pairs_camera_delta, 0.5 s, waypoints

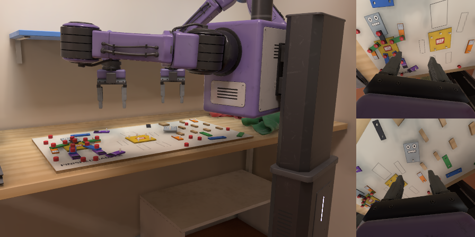R -23 -75 1267, -1 98 19, 100 0 6, 64. L -232 -49 1119, -1 98 19, 99 -2 16, 70. Base. Camera 321, 1 -98 -19

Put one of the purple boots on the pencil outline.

R: position x=+0 y=+0 z=-2 rotation rx=+0.1 ry=+0.0 rz=+0.1 | L: position x=+0 y=+0 z=-3 rotation rx=+0.1 ry=+0.0 rz=+0.1 | base forward=+31 left=-1 turn_left=-4.6
